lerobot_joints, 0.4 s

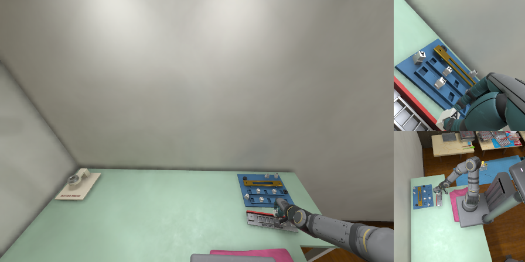R joints 103 32 55 140 -30 -9 -23, 353 -200 888, 6 -4 -100, 99 -10 7, 4, tips 13 27 104, 13 50 105, 6 38 53. Torso joints 588. Base. Camera 26 161 1576, 81 3 -58, 3 -100 0
{"j1.pos": 103.0, "j2.pos": 32.2, "j3.pos": 55.3, "j4.pos": 139.8, "j5.pos": -29.7, "j6.pos": -8.9, "j7.pos": -23.2, "grip.pos": 5, "thumb_x.pos": 12.8, "thumb_y.pos": 27.2, "thumb_z.pos": 104.1, "index_x.pos": 13.5, "index_y.pos": 49.7, "index_z.pos": 105.4, "middle_x.pos": 5.6, "middle_y.pos": 37.9, "middle_z.pos": 52.5, "t1.pos": 587.6, "forward.pos": 0.0, "left.pos": 0.0, "turn_left.pos": 0.0}

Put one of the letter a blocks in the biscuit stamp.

{"j1.pos": 99.8, "j2.pos": 33.2, "j3.pos": 51.4, "j4.pos": 139.4, "j5.pos": -28.8, "j6.pos": -6.8, "j7.pos": -23.2, "grip.pos": 0, "thumb_x.pos": 13.7, "thumb_y.pos": 38.1, "thumb_z.pos": 100.7, "index_x.pos": 15.0, "index_y.pos": 39.3, "index_z.pos": 101.7, "middle_x.pos": 5.6, "middle_y.pos": 38.0, "middle_z.pos": 52.4, "t1.pos": 587.6, "forward.pos": 0.2, "left.pos": -0.1, "turn_left.pos": 0.0}
